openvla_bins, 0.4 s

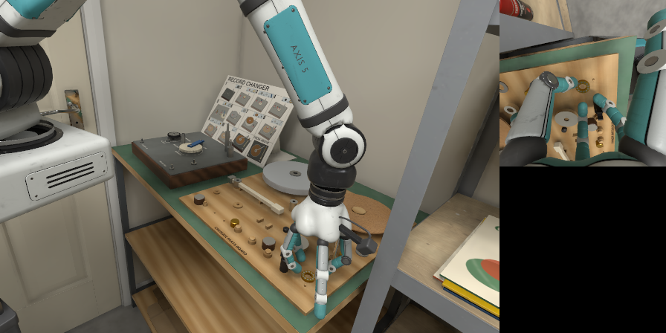R 118 190 561, -8 91 41, -91 -23 33, 38, tips 0 -27 147, 113 -36 129, 16 22 147, -16 22 147, -112 -36 130. Base. Camera 436, 8 -91 -41

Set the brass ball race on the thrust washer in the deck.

127 132 130 128 128 128 61 128 128 128 128 128 128 128 128 128 128 128 128 128 128 128 128 128 128
